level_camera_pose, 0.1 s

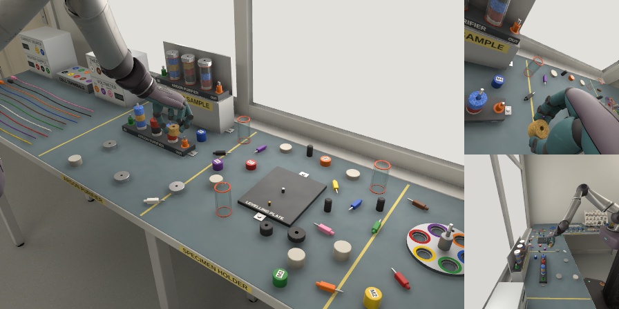R -177 538 961, 0 100 -1, 94 0 33, 22, tips 15 28 124, 24 64 125, 6 66 125, -10 42 56, -22 42 51. Base. Camera 665, -2 55 84, 100 4 0
R456635490500600499594500533022t500500500i500500500m500500500r500500500l500500500 B500500500

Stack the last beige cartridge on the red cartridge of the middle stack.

R448630505500600500584500554007t501512497i499494499m500494498r500502499
